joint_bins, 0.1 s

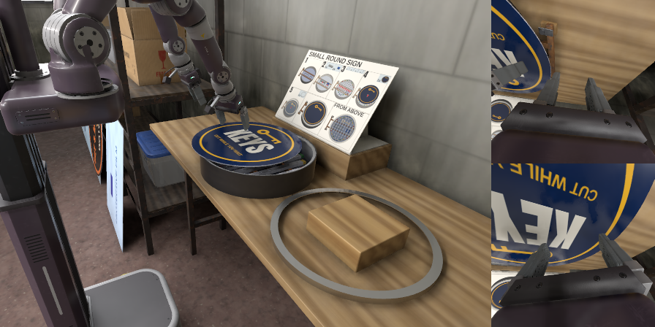R joints -21 36 56 57 31 9 -40, 535 10 120, 35 22 -91, -52 85 0, 94. L joints -2 15 52 94 7 -4 -5, 464 180 175, 38 0 -93, -1 100 -1, 50. Torso joints 874. Base. Camera 36 -982 530, 43 77 -46, 88 -48 2

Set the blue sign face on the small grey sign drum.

128 131 130 123 130 127 126 254 128 128 128 128 128 128 128 135 128 128 128 128
